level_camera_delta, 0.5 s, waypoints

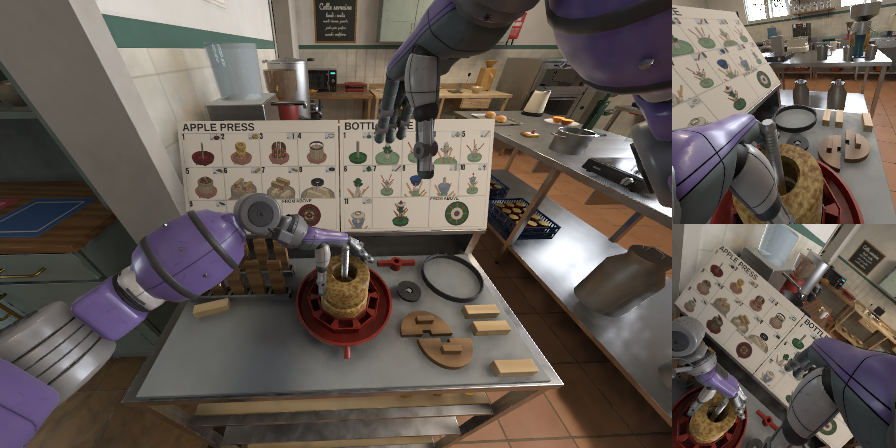R 81 96 277, 0 100 0, -21 0 98, 96, tips 15 -12 123, 21 106 124, 4 106 125, -13 107 122. L 19 378 303, 34 88 -33, -78 6 -63, 96, tips 4 8 123, 22 -119 118, 2 -108 123, -17 -104 121. Base. Head -12 38. Camera 518, 0 61 79, 100 0 0

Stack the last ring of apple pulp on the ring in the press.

R500500500 L500513500500500500495t499476504i500498499m501514501r503514502 B500500500 E500500
